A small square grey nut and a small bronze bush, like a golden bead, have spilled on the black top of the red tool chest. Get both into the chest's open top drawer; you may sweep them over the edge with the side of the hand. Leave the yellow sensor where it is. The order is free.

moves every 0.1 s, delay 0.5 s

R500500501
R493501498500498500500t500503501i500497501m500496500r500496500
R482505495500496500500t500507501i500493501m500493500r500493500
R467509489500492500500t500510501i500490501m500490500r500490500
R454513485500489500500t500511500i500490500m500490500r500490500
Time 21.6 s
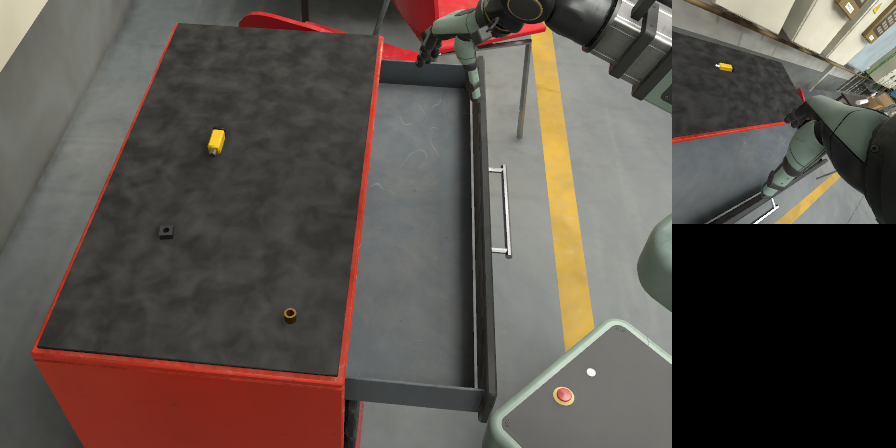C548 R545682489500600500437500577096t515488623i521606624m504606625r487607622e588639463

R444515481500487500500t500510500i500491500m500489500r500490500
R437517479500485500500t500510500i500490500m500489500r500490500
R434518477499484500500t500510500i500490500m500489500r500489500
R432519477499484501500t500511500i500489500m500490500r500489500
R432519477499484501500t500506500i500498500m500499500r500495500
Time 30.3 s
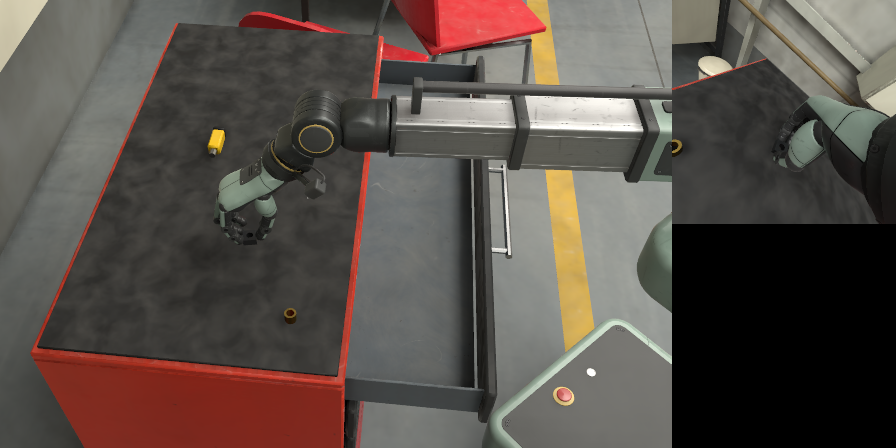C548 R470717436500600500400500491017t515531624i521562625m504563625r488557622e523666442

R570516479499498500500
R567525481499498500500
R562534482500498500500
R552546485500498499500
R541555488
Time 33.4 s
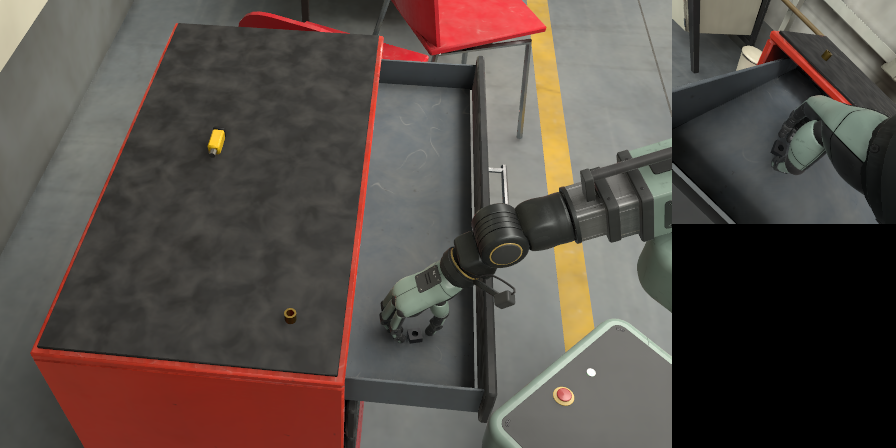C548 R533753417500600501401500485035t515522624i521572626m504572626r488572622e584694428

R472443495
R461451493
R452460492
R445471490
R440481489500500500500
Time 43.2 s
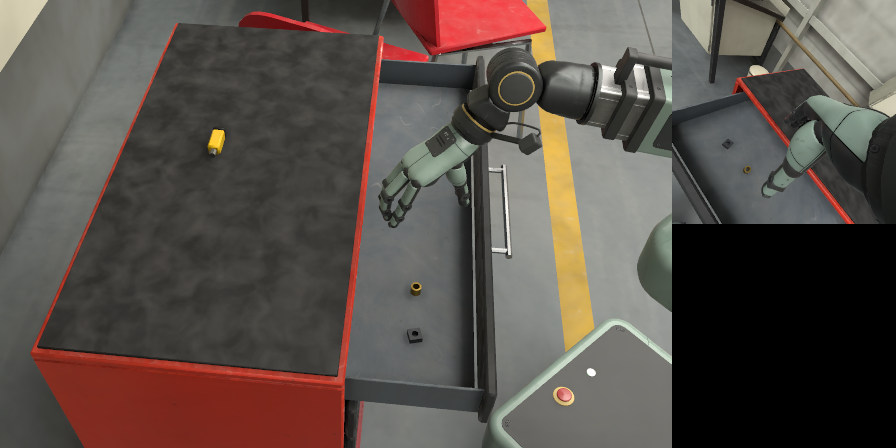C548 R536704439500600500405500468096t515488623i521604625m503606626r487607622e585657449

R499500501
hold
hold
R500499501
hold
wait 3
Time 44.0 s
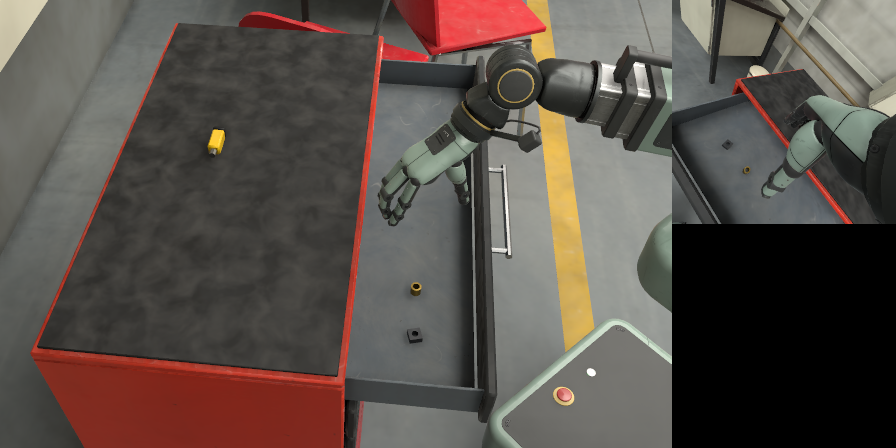C548 R535704439500600500405500468096t515488623i521604625m503606626r487607622e585656449

hold
hold
hold
hold
hold
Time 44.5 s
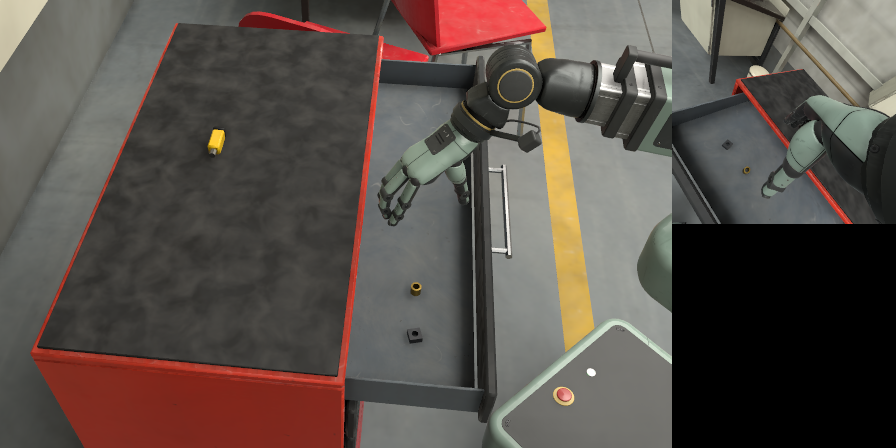C548 R535704439500600500405500468096t515488623i521604625m503606626r487607622e585656449

hold
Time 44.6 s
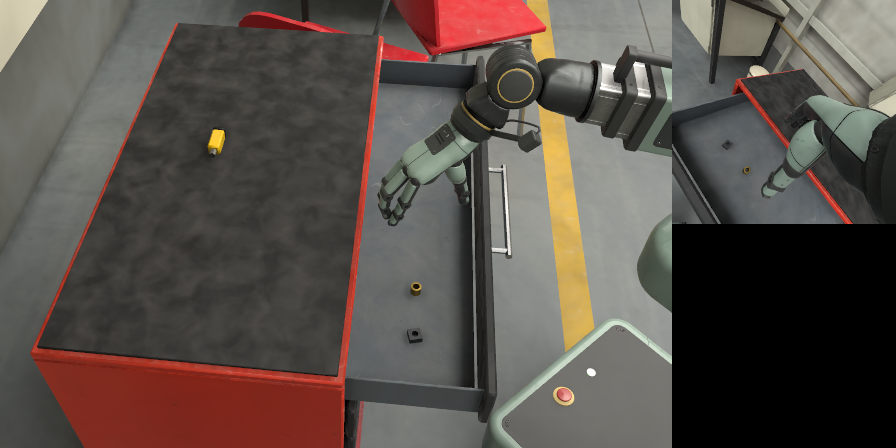C548 R535704439500600500405500468096t515488623i521604625m503606626r487607622e585656449

hold
hold
hold
hold
hold
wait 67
done
